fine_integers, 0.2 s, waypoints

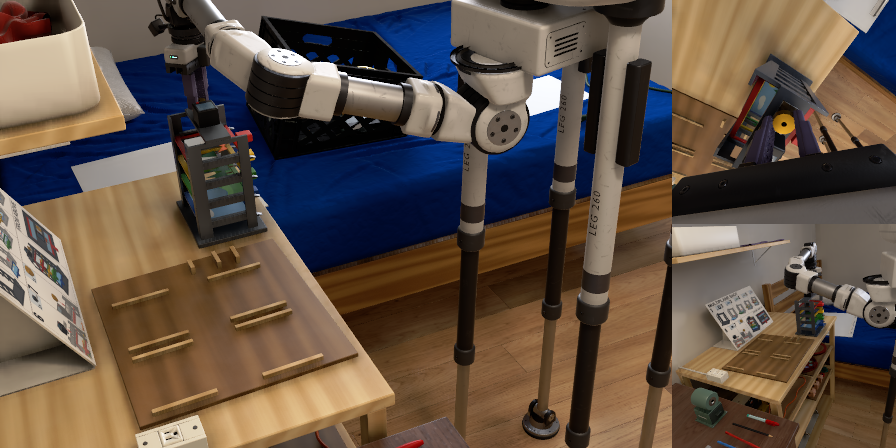R 536 -488 242, 0 0 -100, -85 -52 0, 25. Base. Camera 1178 929 878, -47 -71 -52, -81 58 -5
53622,-48834,24241,-27358,15358,5,2524,0,0,0

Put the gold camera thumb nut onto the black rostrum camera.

53648,-48808,24251,-22546,21818,-11,1557,14,-36,-1
